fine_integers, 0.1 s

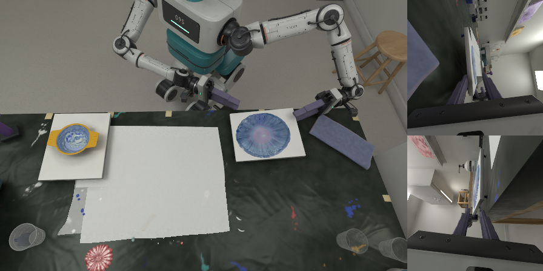R 215 372 35, -21 98 4, -13 1 -99, 30. L 117 583 65, 89 -42 -16, 15 -7 99, 43. Camera 717 562 809, -36 -23 -90, -66 75 7
21457,37239,3476,-15371,-644,2715,2965,11705,58339,6543,15301,9670,8256,4286

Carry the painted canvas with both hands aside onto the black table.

21454,37278,3490,-15366,-650,2720,2965,11742,58329,6531,15209,9647,8255,7327
